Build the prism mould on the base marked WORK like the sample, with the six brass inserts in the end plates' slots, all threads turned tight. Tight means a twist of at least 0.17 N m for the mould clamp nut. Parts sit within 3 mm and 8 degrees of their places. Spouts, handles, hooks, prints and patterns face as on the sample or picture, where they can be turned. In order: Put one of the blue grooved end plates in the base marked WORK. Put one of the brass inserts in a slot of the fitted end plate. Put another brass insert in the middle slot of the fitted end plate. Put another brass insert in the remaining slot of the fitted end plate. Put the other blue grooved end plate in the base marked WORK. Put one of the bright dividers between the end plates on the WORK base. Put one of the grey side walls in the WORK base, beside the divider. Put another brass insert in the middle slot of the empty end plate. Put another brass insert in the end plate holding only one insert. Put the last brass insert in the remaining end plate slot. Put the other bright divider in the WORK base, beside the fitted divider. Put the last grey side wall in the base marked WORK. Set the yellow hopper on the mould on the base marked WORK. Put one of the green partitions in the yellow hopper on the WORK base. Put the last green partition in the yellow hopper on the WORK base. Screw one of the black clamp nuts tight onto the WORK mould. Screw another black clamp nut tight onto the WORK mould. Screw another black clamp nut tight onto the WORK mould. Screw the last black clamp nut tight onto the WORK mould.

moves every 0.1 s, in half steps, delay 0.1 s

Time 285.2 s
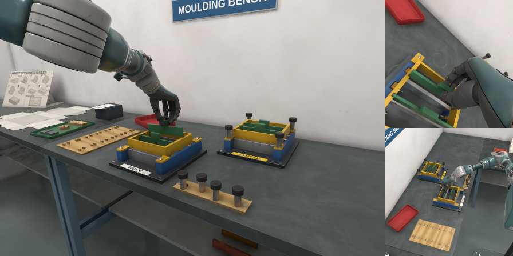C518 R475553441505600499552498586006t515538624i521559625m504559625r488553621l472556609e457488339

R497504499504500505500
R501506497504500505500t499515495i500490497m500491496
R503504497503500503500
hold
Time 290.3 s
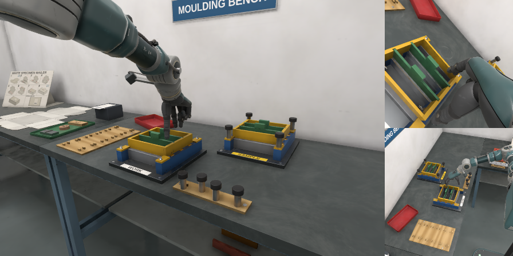C518 R484554423497600501524500597090t516493624i523597627m506599625r491540567l479539560e456476327

R524498449499496498500t499512500i500493499m500487500
R528502441500496500500t500513500i500489500m500488500
R532504435499496498500t500513500i500487500m500488500
R533506431499494498500t500510500i500488500m500495500
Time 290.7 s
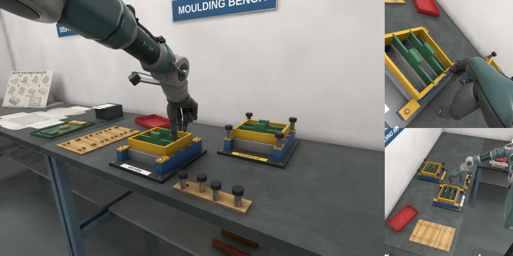C518 R490554413497600501521500598060t515510624i523586625m506583625r491540567l479539559e454471322

R535508430497494499500t500502500i500495500m500495500
R533510433497494499500t500502500i500496500m500497500
R533510433499494498500i500499500m500499500r499501499
R533510431t501508499i500496499m500497499r500501498l500500499
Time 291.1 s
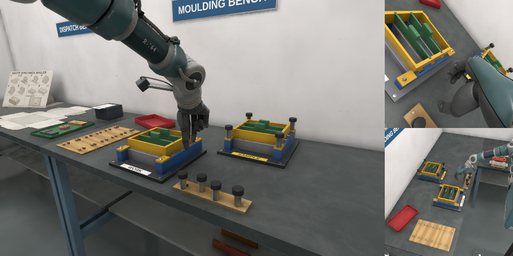C518 R498556397498600500517501599042t515518624i523575625m506575625r491540567l479539559e452466318

R533512431499496498500t500501500i500499500m500500501r500501500l500499500
R533512433497494499500t500506499i500496500m500496500r500500499l500500499
R533512433497494499500t500497500i500501500m500500501r500500501l500500501
R530514436499494498500i500501500
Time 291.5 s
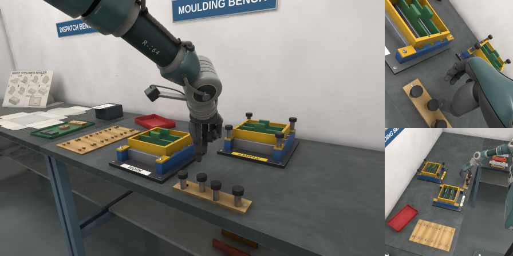C518 R505559384499600499514501599036t515522624i523573625m506574625r490541566l479539559e452464318

R526518444
R521520454500496500500m500501500
R513522469
R505522484
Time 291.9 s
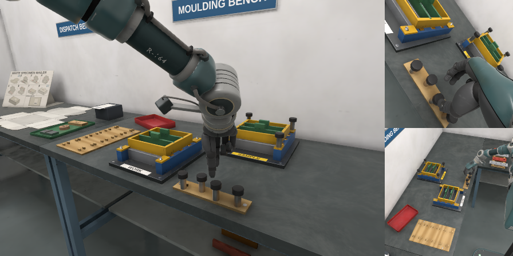C518 R512563371499600500510501599039t515520624i523574625m506574626r490540566l479539560e452468319

R498516494
hold
hold
hold
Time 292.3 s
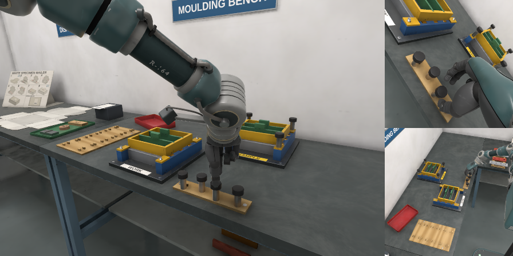C518 R512566370499600499510501599039t515520624i523574625m506574626r490540566l479539560e453470319

hold
hold
R500496500
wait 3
R494508502t500504500i500496500m500495499
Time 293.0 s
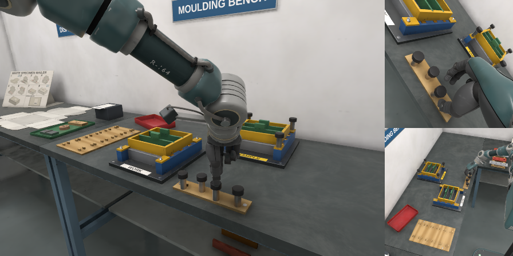C518 R513566370499600499510501599039t515520624i523574625m506574626r490540566l479539560e453470319

R493518504499500498500
R495528504t500504500i500496500m500495500
R496530501t500503500i500496500m500496500
R496520499t500503500i500496500m500496500
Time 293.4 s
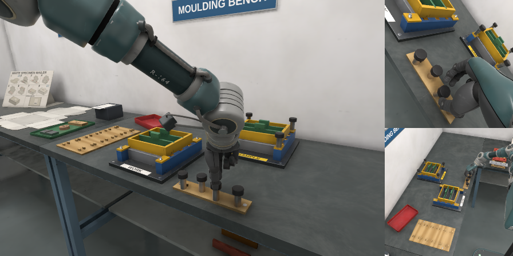C518 R512570370500600499510501599030t516524624i523570625m506569625r490540566l479539560e453472320

R496506499i500496500m500495500
R497498499t499503500i500496500m500496500
Rt499503500i500496500m500496500
Rt499499500i500495500m500501500
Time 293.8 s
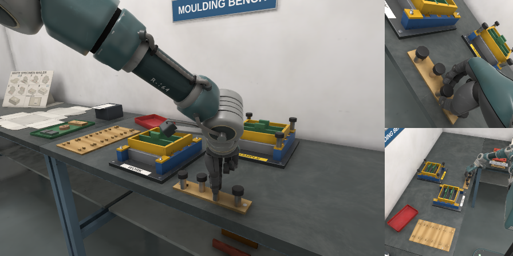C518 R512572370500600499510501599024t515526624i523565625m506564625r490540566l479539560e453475321

Ri500495500
Rt500505499i500499499m500497499r500500499
R496496501t502514497i499497498m500493498r500500497l500500498
R496480501l501500497
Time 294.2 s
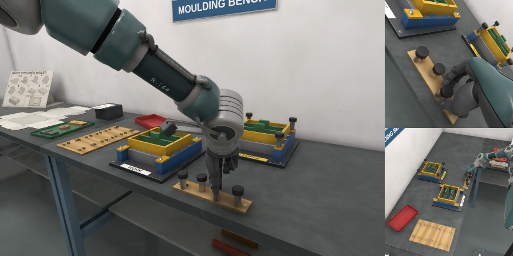C518 R512572370500600499510501599023t514525624i524562625m506564625r490540566l479539560e453475321

R497462499t502514497i499495499r500500497
R496442501502498499500i499493498m500493497r500500497l501501497
R495432510t500514496
R492430534500492500500t500516495i499492497m499491496r500500497l500500498
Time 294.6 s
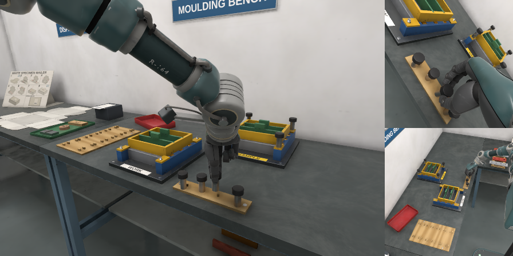C518 R512564371500600500509500600021t516527624i524563625m507564625r490540562l479540556e453469319

R489436558500486500500t501518494i499491497m499491496r500500497l500500498
R486452584500482500500t501519494m499490496l500500498
R484470602500478500500r499501497l500501498
R481482613500476500500l500501498e522556552
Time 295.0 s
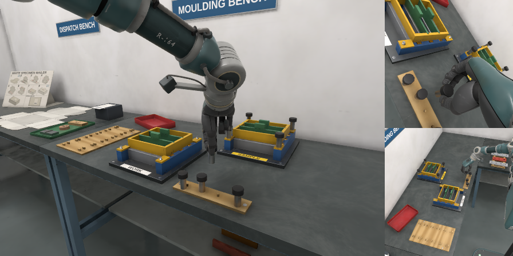C518 R510553384500600499499501600020t515528624i524562625m506563625r491540559l479540553e453467319

R481484615500476500500
R482482617500474500500
R481484615500474500500r500501499l500501499
R481484615500476500500
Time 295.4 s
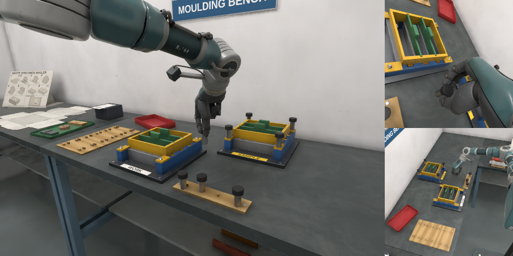C518 R507550409499600499480501598020t515528624i524562625m506563625r490541557l478541552e457478331

R480486615500476500500
R480490615502476499500
R482496608502476499500
R486512588500480500500
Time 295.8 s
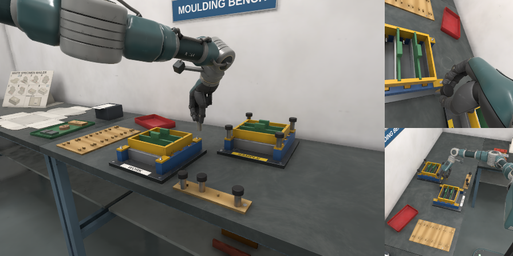C518 R504548436499600499461500592020t515528624i524562625m506563625r490542556l478542551e460487358

R486526563499486498500
R491534532499492498500
R495532510
R497520499
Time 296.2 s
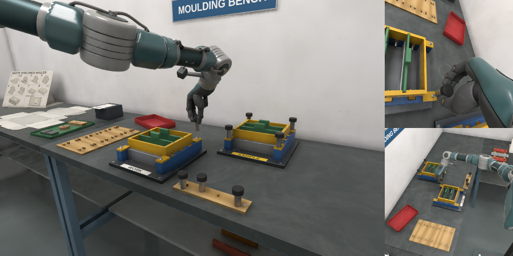C518 R503555445499600498455501589020t515528624i524562625m506563625r490542556l478542551e459490371

hold
R496498499
hold
hold
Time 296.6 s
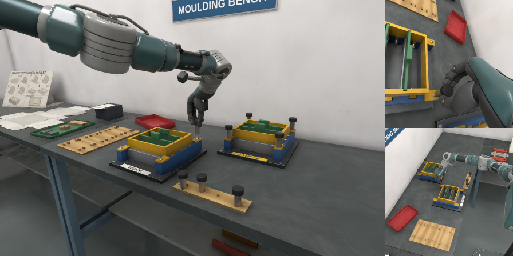C518 R503556445500600499455501589020t515528624i524562625m506563625r490542556l478542551e459491371

hold
hold
R495498497
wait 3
R493504498503500497500
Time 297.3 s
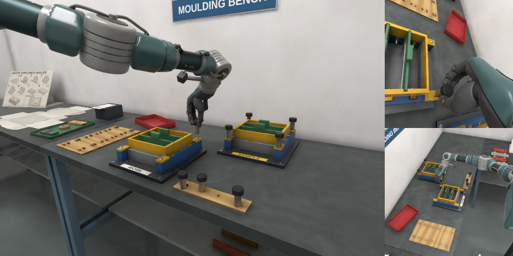C518 R503556445500600499455501589020t515528624i524562625m506563625r490542556l478542551e459491371

R492510496506500494500e498504482
R494510495e499502490
R497506497503500497500t500518494r500501499
R494506500
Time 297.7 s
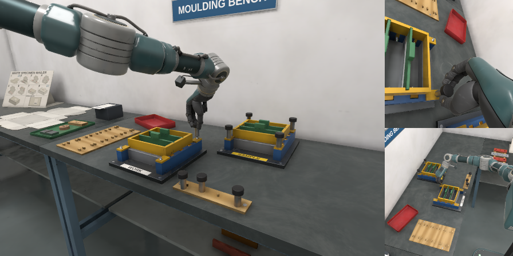C518 R503558444502600502455500589020t515528624i524562625m506563625r490542556l478542551e459491368

R496508499500504500500
R497504499501522502500
R496500499501542502500
R496498499501562502500
